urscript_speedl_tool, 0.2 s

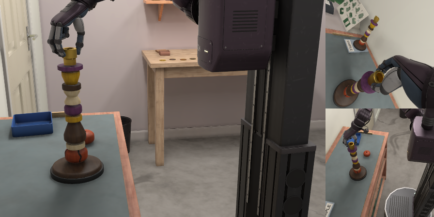R -224 166 979, 0 100 1, -76 1 -64, 28, tips 13 20 104, 20 60 105, 5 60 105, -8 33 50, -18 34 45. Base. Camera 1359, 0 30 95, 100 0 0

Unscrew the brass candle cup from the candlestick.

speedl(in_tool([0.002, -0.002, 0.000, -0.01, -0.01, -1.61]), a=5)
rq_move(213)
set_thumb([-0.003, -0.022, 0.012])
set_index([0.002, 0.013, 0.005])
set_middle([0.000, 0.011, 0.005])
set_ring([0.000, 0.000, 0.000])
set_little([0.000, 0.000, 0.000])
set_base([0.000, 0.000, 0.00])
